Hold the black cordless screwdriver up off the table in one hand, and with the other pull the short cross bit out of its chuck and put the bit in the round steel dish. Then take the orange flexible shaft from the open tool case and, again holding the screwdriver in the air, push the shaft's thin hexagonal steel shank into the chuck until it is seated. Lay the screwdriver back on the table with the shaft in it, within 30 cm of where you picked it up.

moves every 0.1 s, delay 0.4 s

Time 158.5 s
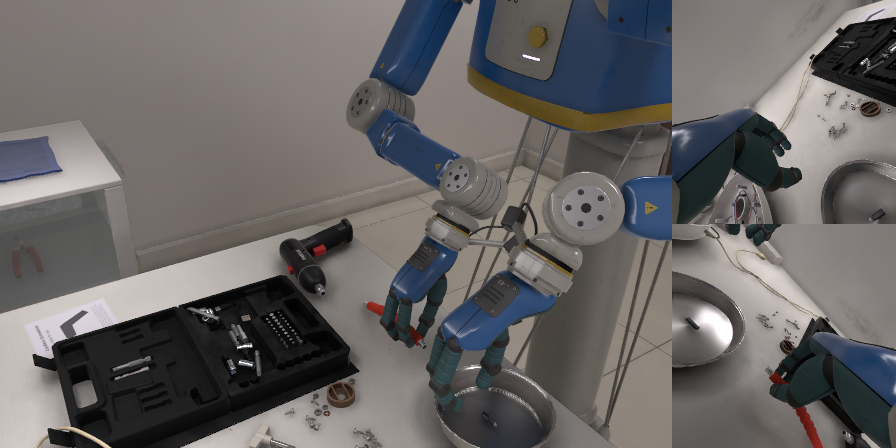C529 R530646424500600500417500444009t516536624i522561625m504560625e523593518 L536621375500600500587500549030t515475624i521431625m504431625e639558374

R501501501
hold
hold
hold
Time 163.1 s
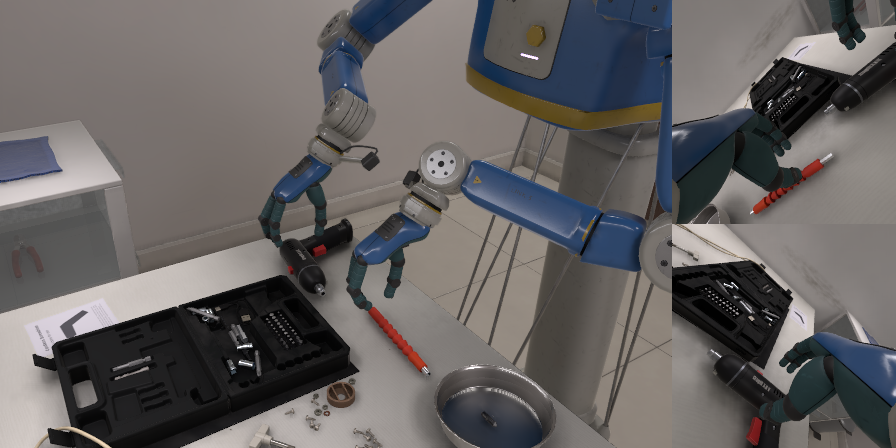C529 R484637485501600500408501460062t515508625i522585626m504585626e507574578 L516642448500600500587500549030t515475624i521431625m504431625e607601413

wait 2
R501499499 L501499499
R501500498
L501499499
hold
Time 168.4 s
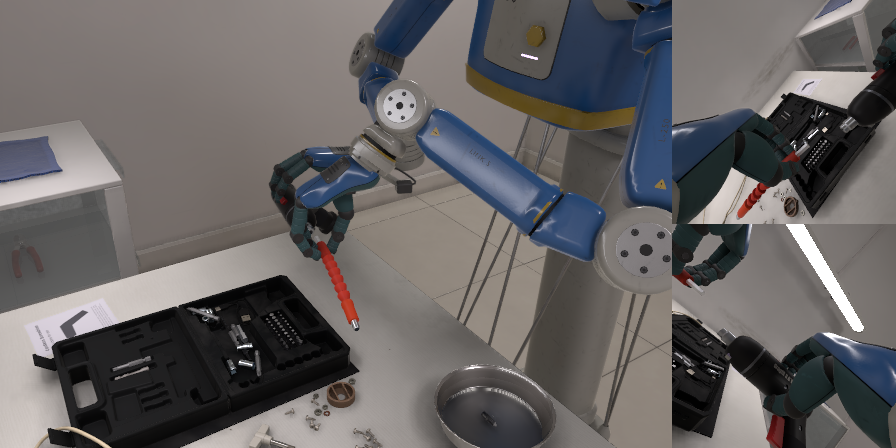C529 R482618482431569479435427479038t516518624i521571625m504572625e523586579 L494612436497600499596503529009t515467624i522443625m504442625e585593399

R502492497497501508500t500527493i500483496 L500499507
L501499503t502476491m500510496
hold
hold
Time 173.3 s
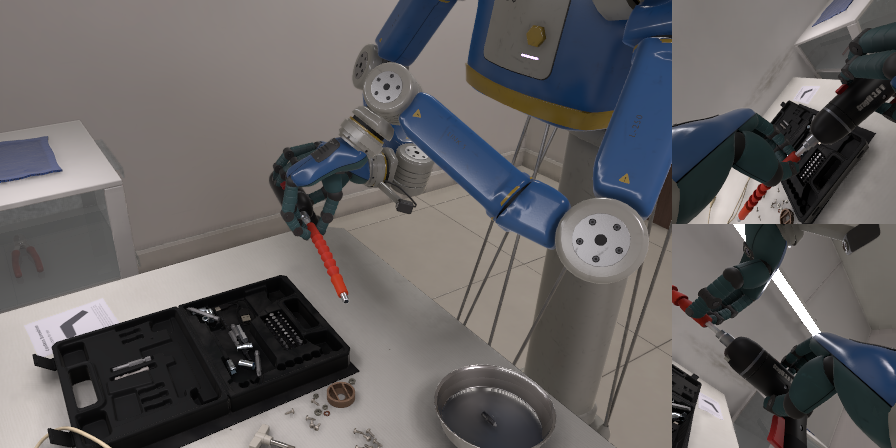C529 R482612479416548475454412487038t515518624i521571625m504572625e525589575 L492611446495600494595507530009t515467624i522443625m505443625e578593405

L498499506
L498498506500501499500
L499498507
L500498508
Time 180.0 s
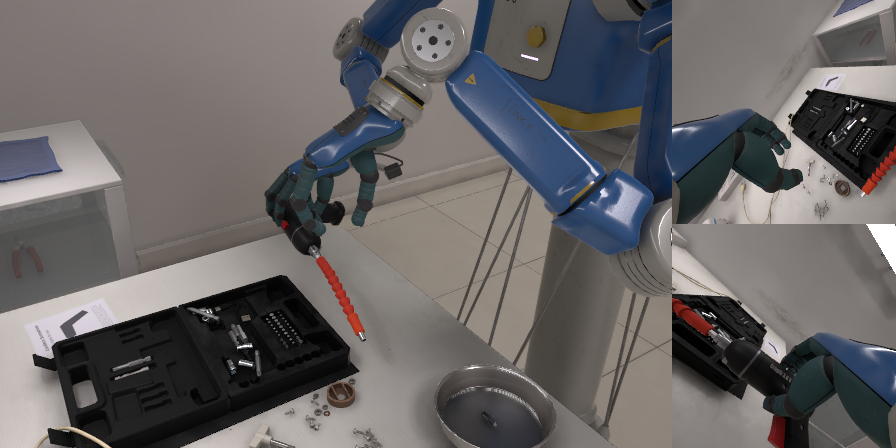C529 R482630483470595488415468459038t515518624i521571625m504572625e512576582 L501589411500600495596501528034t515478624i521429625m504428625e587584386

R500524502504498489500
R502528501502499493500
R501527501e502508493
R501521501e503507494
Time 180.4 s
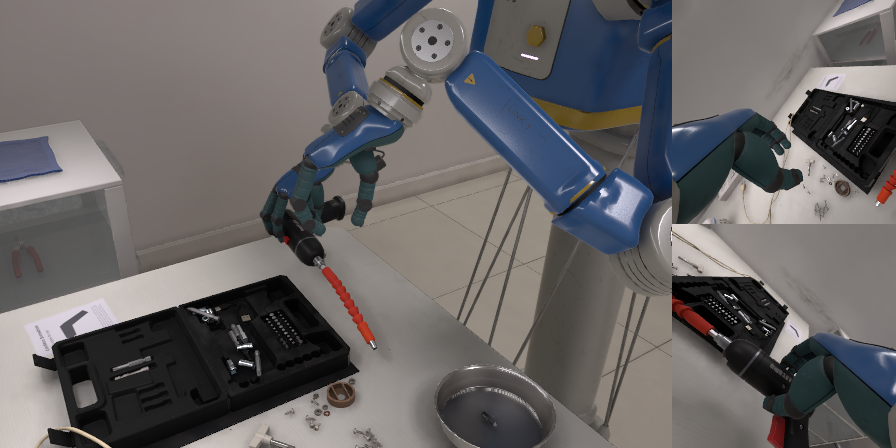C529 R482637484494600497412493452038t516518624i521571625m504571625e507572580 L501589411500600495596501528034t515478624i521429625m504428625e587584386

R501513500e502505496
R501506500 L502499500
R502502501
hold
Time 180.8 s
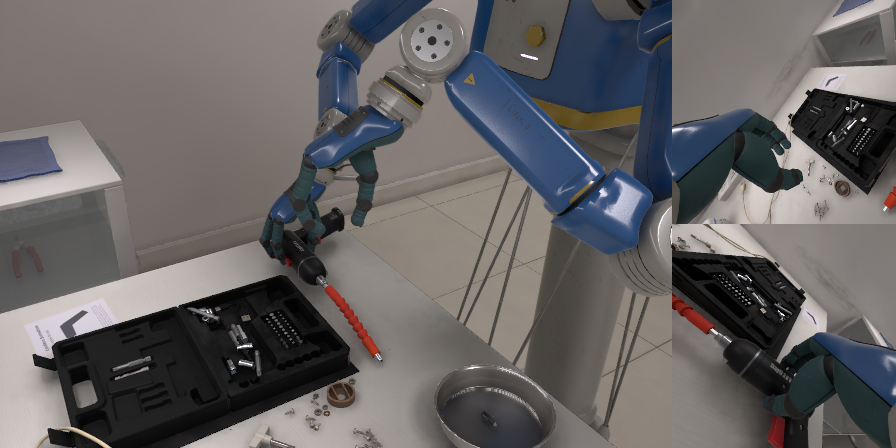C529 R482649485502600500413502451038t516518624i521571625m504571625e507575577 L501589411500600495596501528034t515478624i521429625m504428625e587584386

hold
hold
hold
hold
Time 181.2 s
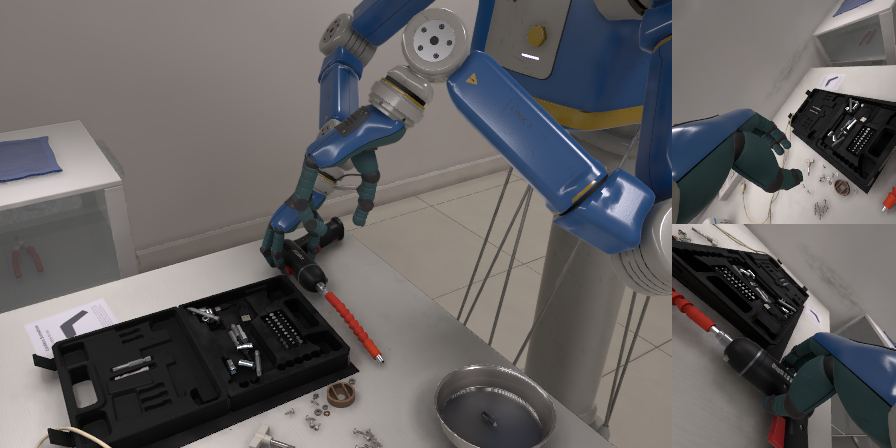C529 R482651485502600499413501451038t516518624i521571625m504572625e508575577 L502589411500600495596501528034t515478624i521429625m504428625e588584386

hold
L499498501
hold
L500499501
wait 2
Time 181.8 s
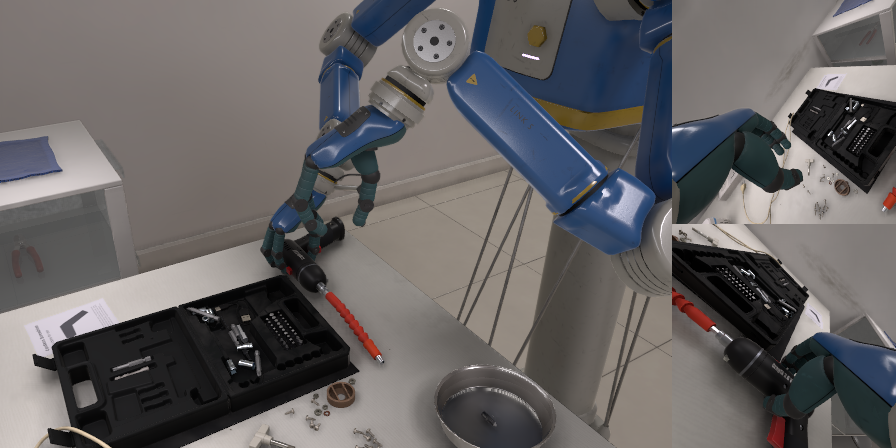C529 R482651485502600499413501451038t516518624i521571625m504571625e508575577 L501589411500600495596501528034t515478624i521429625m504428625e587584386

R501503502t501521495i500488497m500494498
Rt500507499i500496499m500498499
Rt500499500i500501500m500501500
Rt500497500i500503500m500503500
Rt500496500i500505500m500505500
Rt500490500i500513500m500512501
Rt500493500i500511500m500510501
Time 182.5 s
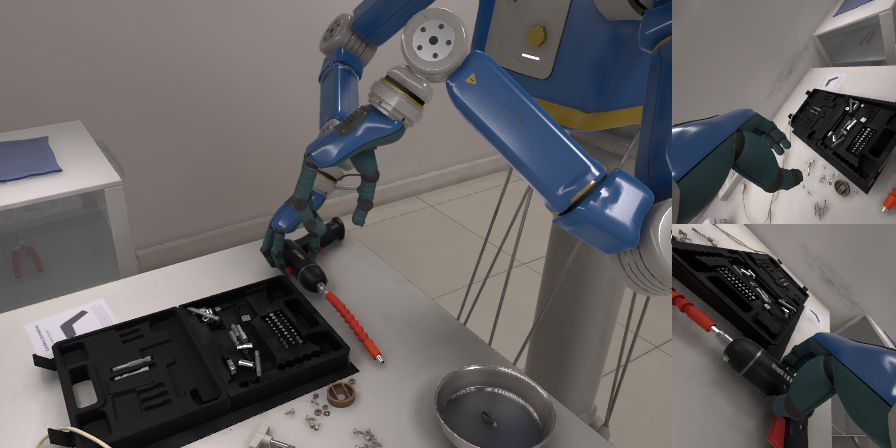C529 R482651485502600499413501451040t516517624i521571625m504572624e508576577 L501589411500600495596501528034t515478624i521429625m504428625e587584386

Rt500497500i500506500
hold
hold
R500499500t499501500
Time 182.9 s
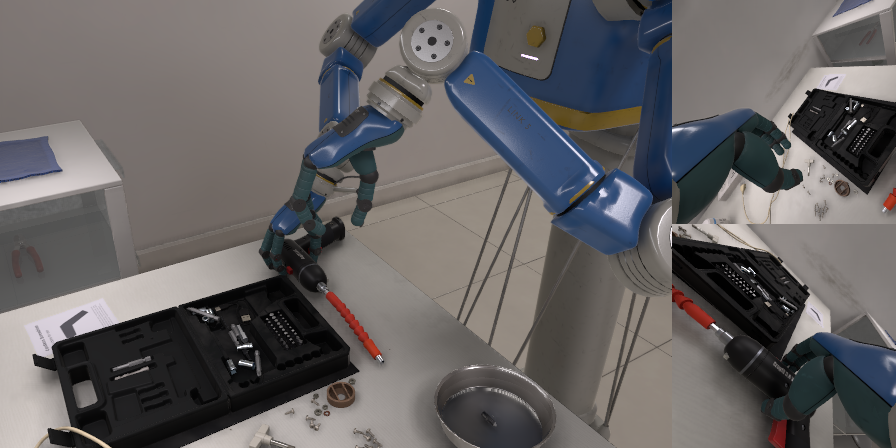C529 R482652485502600499413502451057t516509625i521581625m504581625e508576577 L501589411500600495596501528034t515478624i521429625m504428625e587584386

hold
hold
hold
hold
hold
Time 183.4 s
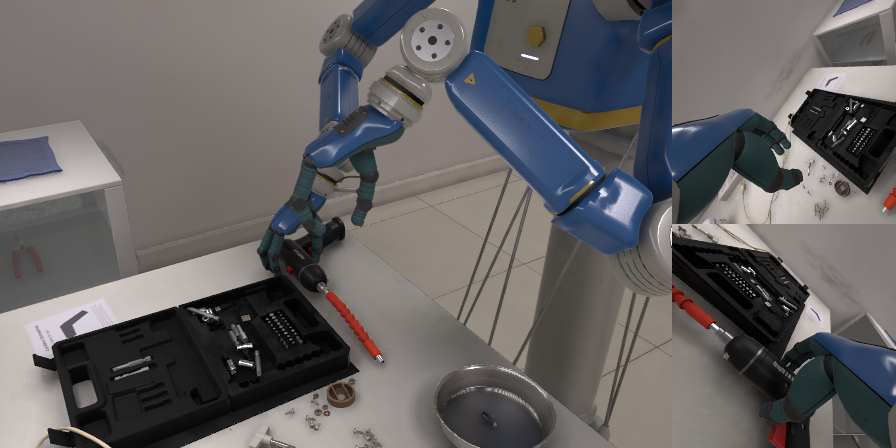C529 R482652485502600499413502451060t515509624i522584625m504584625e508576577 L501589411500600495596501528034t515478624i521429625m504428625e587584386

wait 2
R501498500
R501495500
R501490500
R500478501
R501467501
R500458501e488482506
R501456500e487481505
R500464500e489484503
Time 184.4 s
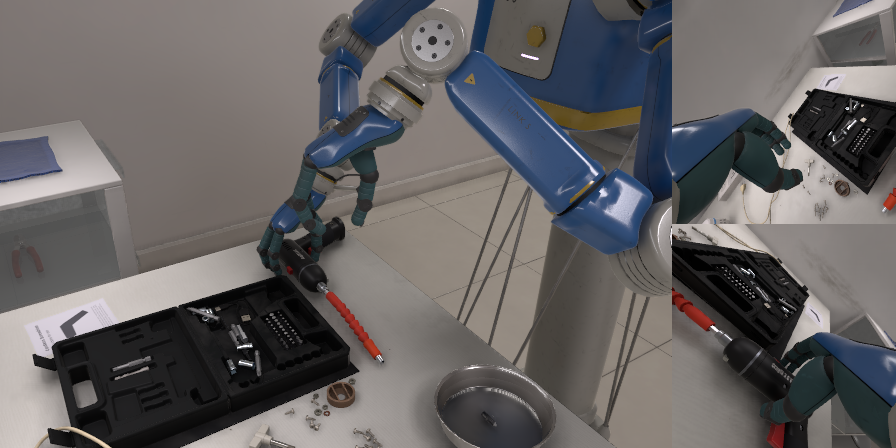C529 R482649485502600499413502451060t515509624i522584625m504584625e507574578 L501589411500600495596501528034t515478624i521429625m504428625e587584386

R501476500
R501487500
hold
hold
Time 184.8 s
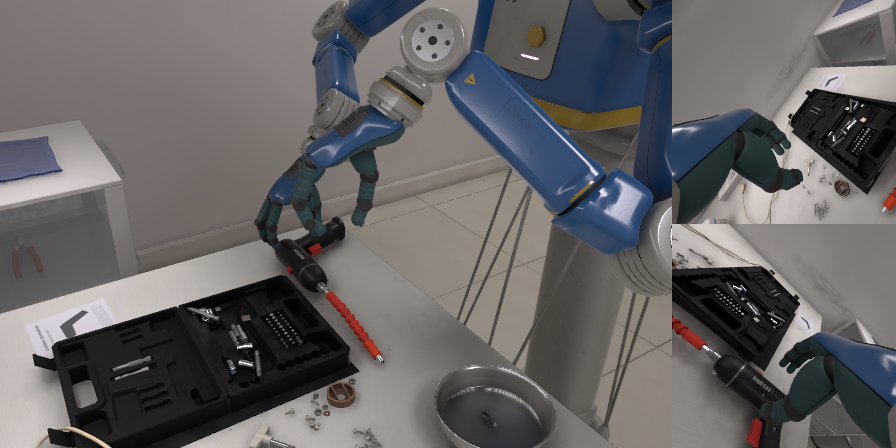C529 R482633485502600499413501451060t515509624i522584625m504584625e503568580 L501589411500600495596501528034t515478624i521429625m504428625e587584386

hold
hold
hold
hold
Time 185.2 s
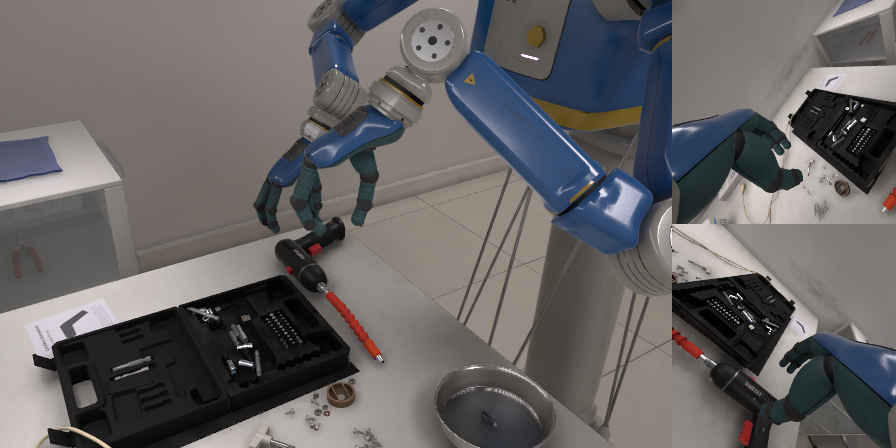C529 R482629485502600499413502451060t515509624i522584625m504584625e502566581 L501589411500600495596501528034t515478624i521429625m504428625e587584386

hold
hold
hold
hold
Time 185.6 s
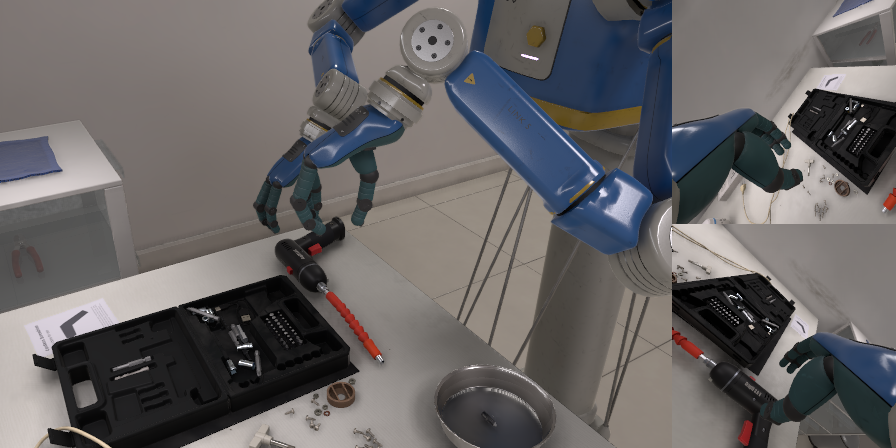C529 R482629485502600499413502451060t515509624i522584625m504584625e502566581 L501589411500600495596501528034t515478624i521429625m504428625e587584386

hold
hold
hold
hold
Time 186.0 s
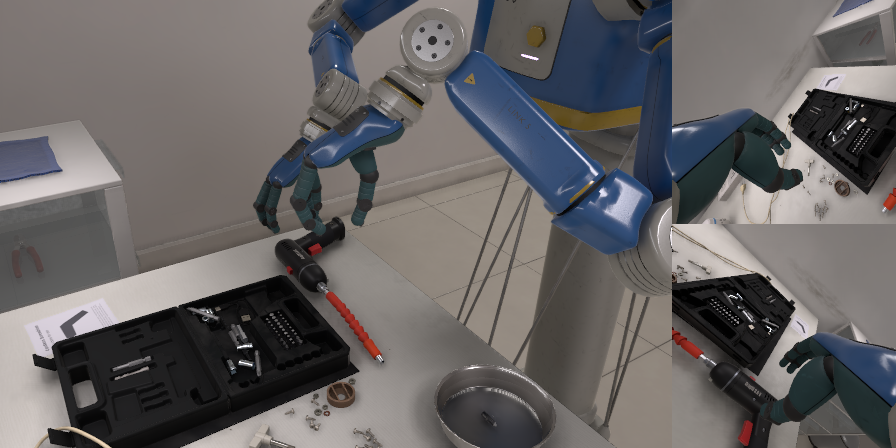C529 R482629485502600499413502451060t515509624i522584625m504584625e502566581 L501589411500600495596501528034t515478624i521429625m504428625e587584386

done
